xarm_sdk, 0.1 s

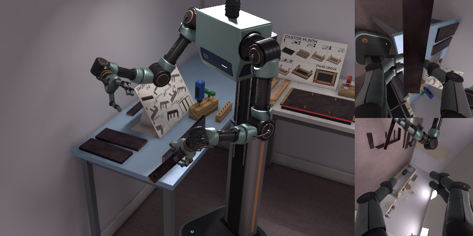R 538 -84 404, -3 96 -29, -50 24 84, 69, tips 0 -45 146, 12 40 147, -12 40 146. L 399 116 181, 0 -64 -77, 34 -72 60, 35, tips 0 26 144, 12 -26 146, -12 -26 146. Base. Camera 1207 1403 1270, -46 -73 -51, -85 53 0
right.set_servo_cartesian([538.4, -84.1, 403.5, 109.0, 27.9, -169.1])
right.set_gripper_position(463)
right.move_thumb(0.0, -45.4, 145.9)
right.move_index(11.5, 40.4, 146.6)
right.move_middle(-11.5, 40.3, 146.4)
left.set_servo_cartesian([398.6, 116.3, 180.8, 141.9, 12.5, 15.4])
left.set_gripper_position(236)
left.move_thumb(0.0, 26.2, 144.2)
left.move_index(11.5, -25.8, 146.4)
left.move_middle(-11.5, -26.0, 146.1)
base.move(0.0, 0.0, 0.0)

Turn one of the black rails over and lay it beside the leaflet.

right.set_servo_cartesian([507.4, -76.4, 356.9, 97.5, 24.7, -171.2])
right.set_gripper_position(398)
right.move_thumb(0.0, -36.8, 144.9)
right.move_index(11.5, 35.1, 146.0)
right.move_middle(-11.5, 35.0, 145.8)
left.set_servo_cartesian([386.3, 72.2, 204.4, 129.5, 6.4, 5.1])
left.set_gripper_position(138)
left.move_thumb(0.0, -11.8, 125.1)
left.move_index(11.5, 7.2, 132.5)
left.move_middle(-11.5, 6.5, 132.6)
base.move(-0.1, -0.1, 0.0)
